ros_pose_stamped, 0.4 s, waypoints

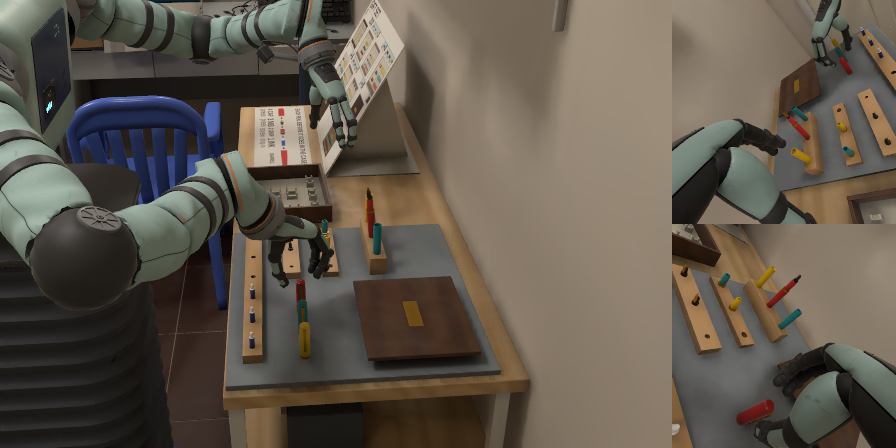R 425 -166 74, 5 1 -100, 90 43 5, 36, tips 13 15 104, 20 64 105, 5 64 105. L 493 122 171, 0 0 -100, -49 87 0, 81, tips 12 10 103, 20 -88 105, 5 -90 105. Base. Camera 392 -1082 661, 8 87 -48, 100 -9 0
right_pose: {position: {x: 0.4248, y: -0.1663, z: 0.0738}, orientation: {x: 0.535, y: 0.845, z: 0.018, w: 0.016}}
right_gripper: {position: 0.0359}
right_thumb: {thumb_x: 0.0127, thumb_y: 0.0151, thumb_z: 0.1040}
right_index: {index_x: 0.0204, index_y: 0.0635, index_z: 0.1051}
right_middle: {middle_x: 0.0050, middle_y: 0.0636, middle_z: 0.1052}
left_pose: {position: {x: 0.4933, y: 0.1217, z: 0.1707}, orientation: {x: -0.255, y: 0.967, z: 0.001, w: 0.003}}
left_gripper: {position: 0.0806}
left_thumb: {thumb_x: 0.0123, thumb_y: 0.0103, thumb_z: 0.1033}
left_index: {index_x: 0.0199, index_y: -0.0879, index_z: 0.1047}
left_middle: {middle_x: 0.0054, middle_y: -0.0897, middle_z: 0.1050}
base: {forward: 0.0000, left: 0.0000, turn_left: 0.000}

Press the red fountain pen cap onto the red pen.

right_pose: {position: {x: 0.4249, y: -0.1663, z: 0.0600}, orientation: {x: 0.535, y: 0.845, z: 0.018, w: 0.017}}
right_gripper: {position: 0.0252}
right_thumb: {thumb_x: 0.0128, thumb_y: 0.0200, thumb_z: 0.1040}
right_index: {index_x: 0.0204, index_y: 0.0572, index_z: 0.1051}
right_middle: {middle_x: 0.0050, middle_y: 0.0561, middle_z: 0.1052}
left_pose: {position: {x: 0.4933, y: 0.1217, z: 0.1705}, orientation: {x: -0.255, y: 0.967, z: 0.001, w: 0.003}}
left_thumb: {thumb_x: 0.0124, thumb_y: 0.0104, thumb_z: 0.1035}
left_index: {index_x: 0.0201, index_y: -0.0897, index_z: 0.1048}
left_middle: {middle_x: 0.0053, middle_y: -0.0899, middle_z: 0.1049}
